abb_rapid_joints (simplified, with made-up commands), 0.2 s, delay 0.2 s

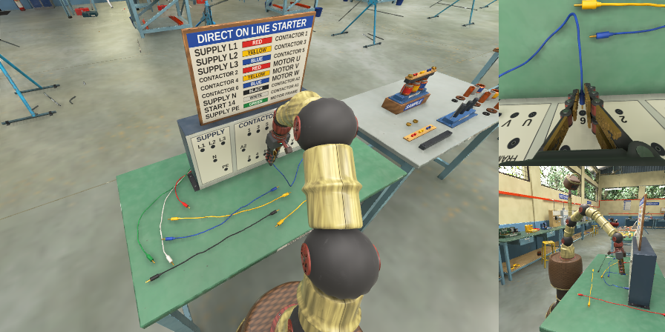R joints 24 20 29 76 7 45 -33, 666 -257 84, 19 1 -98, -7 100 0, 11. Torso joints 170. Base. Head -25 46. Camera 51 154 803, 62 -30 -72, -43 -90 0
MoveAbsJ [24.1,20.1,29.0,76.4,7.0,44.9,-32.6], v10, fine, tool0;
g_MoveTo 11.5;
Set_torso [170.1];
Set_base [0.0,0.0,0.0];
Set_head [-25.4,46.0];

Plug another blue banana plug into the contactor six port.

MoveAbsJ [24.0,20.7,28.7,75.7,7.2,45.4,-33.3], v20, fine, tool0;
g_MoveTo 5.9;
Set_base [0.1,-0.1,0.0];
